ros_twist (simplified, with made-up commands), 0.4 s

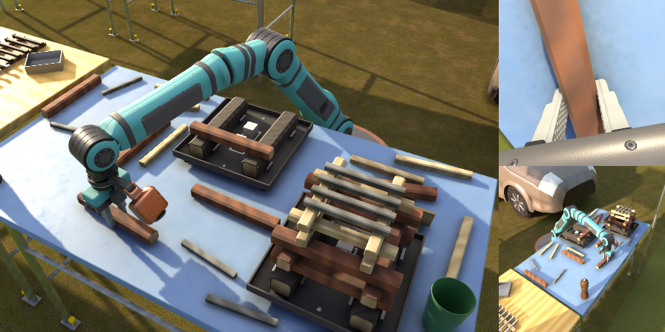R 917 -342 23, 0 0 -100, -99 16 0, 32. Base. Camera 1428 260 849, -67 -30 -68, -41 91 -1

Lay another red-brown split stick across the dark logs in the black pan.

twist: {linear: {x: -0.158, y: 0.061, z: 0.124}, angular: {x: 0.01, y: 0.01, z: 0.04}}
gripper: {position: 0.000}
cmd_vel: {linear: {x: 0.000, y: 0.000}, angular: {z: 0.000}}
